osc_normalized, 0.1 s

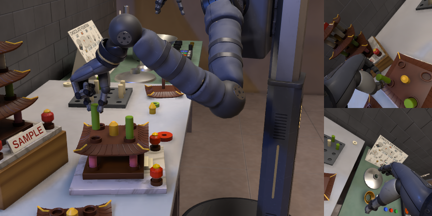R 438 -319 316, 0 0 -100, 100 5 0, 96, tips 15 -12 123, 21 106 124, 4 106 125, -13 107 122, -28 104 102. L 284 611 197, 0 0 -100, -100 7 0, 7, tips 15 -30 124, 16 -60 126, 7 -44 65, -10 -42 58, -21 -41 52. Base. Camera -232 1452 540, 35 -87 -34, -93 -37 0

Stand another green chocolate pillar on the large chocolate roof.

[0.000, 0.000, 0.000, 0.000, 0.000, 0.000, -1.00, 0.000, 0.000, 0.000, 0.000, 0.000, 0.000, 0.000, 0.000, 0.000, 0.000, 0.000, 0.000, 0.000, 0.000, 0.000, -0.005, 0.007, -0.008, 0.000, 0.000, 0.000, 1.00, 0.000, 0.000, 0.000, 0.000, 0.000, 0.000, 0.000, 0.000, 0.000, 0.000, 0.000, 0.000, 0.000, 0.000, 0.000, 0.000, 0.000, 0.000]
